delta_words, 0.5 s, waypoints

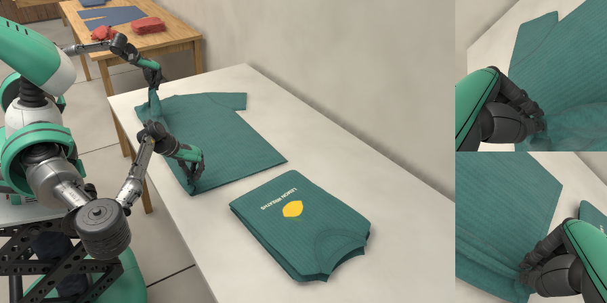R -143 728 859, 0 100 0, 88 0 47, 0, tips 14 40 125, 21 53 126, 3 51 125, -12 47 122, -28 49 109. L -324 643 1315, -1 100 -1, -88 -1 -47, 0, tips 15 -40 126, 22 -53 126, 3 -50 125, -12 -47 122, -27 -49 110. Base. Camera 793, -2 60 80, 100 4 0

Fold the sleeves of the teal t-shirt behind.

R right 2 down 2 away 2 tipnear 2 tipleft 3 open 1t505538480i498477489m502490495r500500500l500501500 L right 8 down 6 away 4 tipnear 2 tipleft 3t505461479i496523490m502509495r500500500l500500500
